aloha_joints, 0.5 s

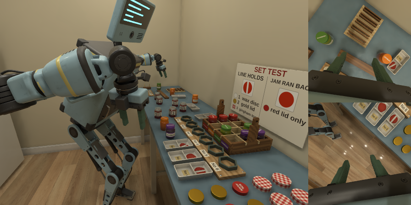R joints 140 83 -93 114 -72 98 130, 406 -407 226, 2 19 -98, 99 -10 0, 55. L joints 123 130 -82 95 83 -79 17, 162 784 182, 24 30 -93, 79 -62 1, 68. Torso joints 374. Base. Camera 631 -837 460, -32 89 -32, 94 33 -1
[2.139, 2.263, -1.430, 1.666, 1.442, -1.383, 0.304, 0.62, 2.443, 1.453, -1.624, 1.993, -1.253, 1.702, 2.264, 0.50, 0.374, 0.000, 0.000, 0.000]

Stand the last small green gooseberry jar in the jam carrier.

[2.208, 2.200, -1.432, 1.158, 1.534, -1.279, -0.260, 0.62, 2.448, 1.452, -1.621, 1.992, -1.249, 1.710, 2.267, 0.50, 0.371, 0.000, 0.000, 0.000]
